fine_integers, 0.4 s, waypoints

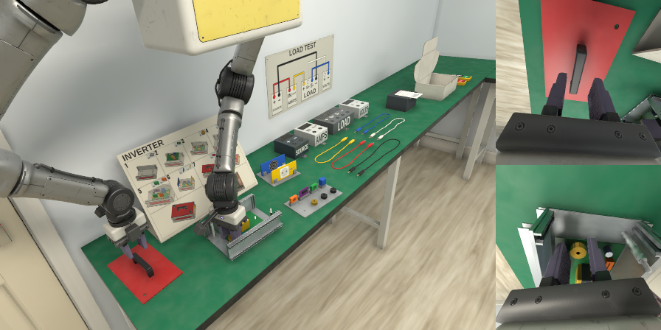R 35 51 41, 0 0 -100, 97 25 0, 28. L 164 285 81, -1 0 -100, 7 -100 0, 34. Base. Camera -550 444 694, 66 -55 -52, -68 -72 -10
3451,5058,4076,19212,24835,-30,2766,16437,28536,8124,31395,1079,-109,3364,0,0,0

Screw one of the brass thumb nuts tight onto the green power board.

3382,5044,4094,19124,24933,14,1466,16365,28544,8155,31395,1077,-117,3364,3,1,0
